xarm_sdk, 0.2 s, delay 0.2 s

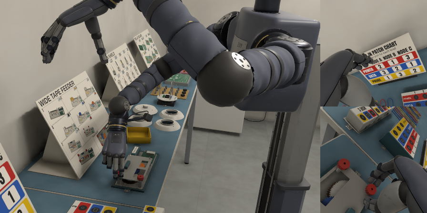R 453 -30 50, 0 -1 -100, 8 100 -1, 26, tips 14 27 124, 23 68 126, 7 68 126, -10 41 64, -22 40 58. L 560 253 503, 0 0 -100, -100 0 0, 96, tips 15 12 123, 21 -106 124, 4 -106 125, -13 -107 122, -28 -104 102. Base. Camera 475 1068 699, -12 -93 -35, -99 10 7
right.set_servo_cartesian([453.2, -30.1, 49.9, -179.4, 0.2, 175.3])
right.set_gripper_position(226)
right.move_thumb(14.5, 27.1, 124.0)
right.move_index(23.5, 67.5, 125.8)
right.move_middle(6.5, 67.7, 125.7)
right.move_ring(-9.9, 40.8, 63.7)
right.move_little(-21.6, 39.9, 58.1)
left.set_servo_cartesian([559.9, 253.2, 503.0, 179.9, 0.0, -90.0])
left.set_gripper_position(850)
left.move_thumb(15.1, 12.0, 123.1)
left.move_index(21.1, -105.7, 124.2)
left.move_middle(4.0, -106.2, 125.3)
left.move_ring(-12.5, -106.9, 121.5)
left.move_little(-28.1, -104.4, 102.2)
base.move(0.0, 0.0, 0.0)

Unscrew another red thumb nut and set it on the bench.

right.set_servo_cartesian([451.5, -28.0, 49.8, -179.7, 0.1, 136.4])
right.set_gripper_position(228)
right.move_thumb(14.6, 26.8, 124.0)
right.move_index(23.4, 67.5, 125.9)
right.move_middle(6.5, 67.7, 125.6)
right.move_ring(-9.9, 39.7, 65.6)
right.move_little(-21.3, 38.8, 59.6)
left.set_servo_cartesian([560.0, 254.0, 502.9, 180.1, 0.0, -90.0])
